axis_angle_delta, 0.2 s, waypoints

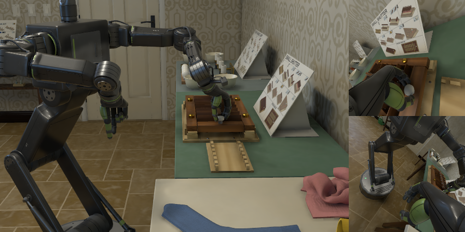R 424 -281 151, 0 0 -100, -54 84 0, 26, tips 15 26 124, 23 68 126, 7 67 125, -10 41 66, -21 39 60. L 559 226 77, 0 -1 -100, -27 -96 1, 32, tips 15 -23 124, 23 -70 126, 6 -70 126, -10 -41 66, -22 -39 60. Base. Camera 1230 -1243 588, -49 82 -30, 86 51 -2

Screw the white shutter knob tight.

right position: 0.0 0.0 0.0; gripper: 2.6; thumb: 0.0 0.0 0.0; middle: 0.0 -0.1 0.0; ring: 0.0 0.0 0.0; little: 0.0 0.0 0.0
left position: 0.0 0.0 0.0; rotation: 0.27 0.42 -0.86 0.1; gripper: 2.9; thumb: 0.0 -0.2 0.0; index: 0.0 0.3 0.0; middle: 0.0 0.3 0.0; little: 0.0 0.0 0.0
base: 0.0 0.0 0.0
